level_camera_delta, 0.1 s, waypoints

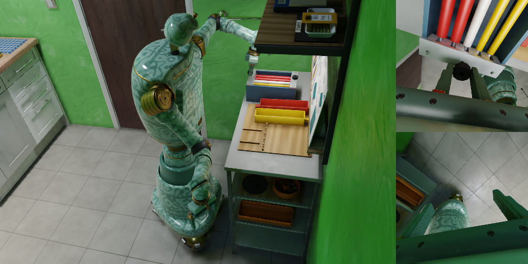R -97 1258 899, 0 100 0, -76 0 -65, 110. L 199 1100 1773, -17 99 3, -16 1 -99, 31. Base. Camera 1255, -6 65 76, 100 10 0

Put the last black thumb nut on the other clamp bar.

R500500499500499500500 L499503500499501499490 B500499500
